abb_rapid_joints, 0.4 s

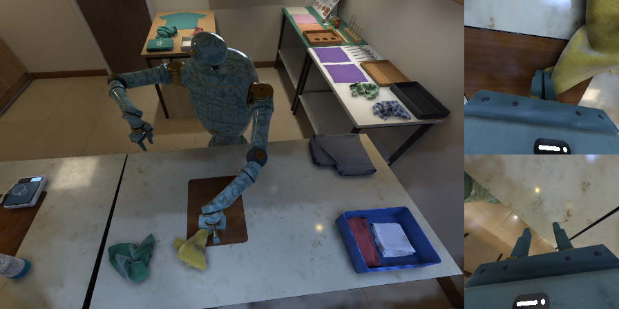R joints 100 55 -89 118 123 -109 7, 458 -241 150, 0 0 -100, 100 1 0, 44. L joints 81 22 -71 43 101 -95 73, 667 249 17, 5 -8 -100, 43 -90 9, 2. Torso joints 239. Base. Camera 905 470 981, -55 -27 -79, -43 90 -1
T_ROB_R: MoveAbsJ [100.4,55.3,-89.5,117.5,123.5,-109.0,6.7], vmax, fine, tool0;
T_ROB_R: g_MoveTo 44.1;
T_ROB_L: MoveAbsJ [81.5,22.1,-71.2,43.2,101.2,-94.8,72.8], vmax, fine, tool0;
T_ROB_L: g_MoveTo 2.4;
Set_torso [239.2];
Set_base [0.0,0.0,0.0];

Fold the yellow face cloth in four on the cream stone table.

T_ROB_L: MoveAbsJ [81.4,21.6,-71.2,42.7,101.0,-94.7,72.7], vmax, fine, tool0;
T_ROB_L: g_MoveTo 1.0;
